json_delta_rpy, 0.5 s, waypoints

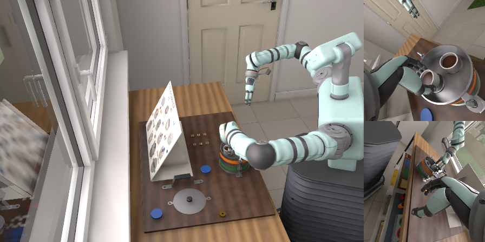R 429 -224 963, 1 0 -100, 8 100 0, 48, tips 13 9 105, 20 69 106, 5 69 105. L 469 108 909, 0 0 -100, -30 95 0, 37, tips 13 -14 104, 20 -64 105, 6 -64 105. Base. Camera 280 1259 1954, 26 -75 -61, -95 -30 -4

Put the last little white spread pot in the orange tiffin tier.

{"right": {"position": {"x": 0.0, "y": -0.2, "z": -0.1}, "thumb": {"thumb_x": 0.0, "thumb_y": 0.2, "thumb_z": 0.0}, "middle": {"middle_x": 0.0, "middle_y": 0.4, "middle_z": 0.0}}, "left": {"position": {"x": 0.9, "y": 1.0, "z": -1.2}, "rotation": {"roll": 0.0, "pitch": -0.1, "yaw": 0.0}, "grip": 0.28, "thumb": {"thumb_x": 0.6, "thumb_y": -10.5, "thumb_z": -1.8}, "index": {"index_x": -0.6, "index_y": 5.0, "index_z": -0.6}, "middle": {"middle_x": -0.1, "middle_y": 5.9, "middle_z": -1.2}}, "base": {"forward": 0.0, "left": 0.1, "turn_left": 0.0}}
